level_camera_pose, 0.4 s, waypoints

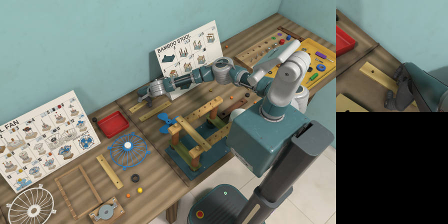R -122 1182 964, 0 100 0, -66 0 75, 22, tips 16 21 106, 17 73 107, 6 43 74, -10 40 66, -22 39 59. Base. Camera 1181, 0 80 61, 100 0 0
R469796491500600500434500575022t500500500i500500500m500500500r500500500l500500500 B500500500

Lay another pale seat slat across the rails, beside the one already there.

R469797491500600500434500575022m500500499
